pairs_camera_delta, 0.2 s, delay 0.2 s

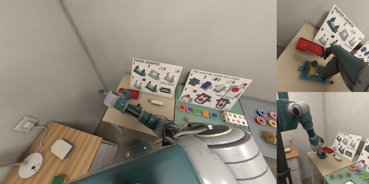R -105 58 712, 0 54 84, 46 -75 47, 42, tips 15 18 124, 24 75 125, 6 75 125, -10 40 66, -22 39 59. Base. Head -17 57. Camera 779, 0 -54 -84

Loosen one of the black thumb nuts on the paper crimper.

position x=-8 y=+10 z=+23 rotation rx=-0.1 ry=-0.5 rz=+0.3 grip=-8 thumb thumb_x=+0 thumb_y=+7 thumb_z=-1 index index_x=+0 index_y=-3 index_z=+0 middle middle_x=+0 middle_y=-3 middle_z=-1 ring ring_x=+0 ring_y=+0 ring_z=-1 little little_x=+0 little_y=+0 little_z=+0 | base forward=+0 left=+0 turn_left=+0.0
